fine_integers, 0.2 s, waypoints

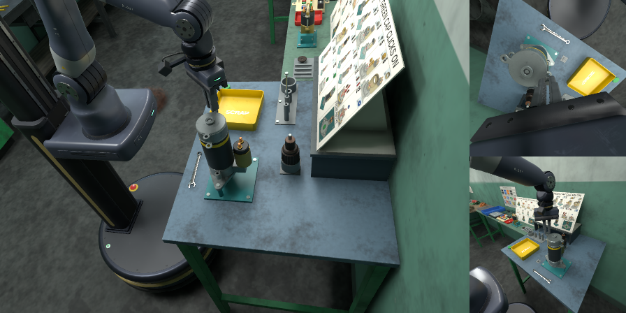R 462 -70 257, -1 -1 -100, -72 69 0, 9. Base. Camera 705 -664 793, -22 61 -76, 97 17 -14
46177,-7000,25710,12225,-28753,59,888,0,0,0

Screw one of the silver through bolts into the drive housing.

46464,-6857,25612,5541,-30878,190,503,2,8,-1
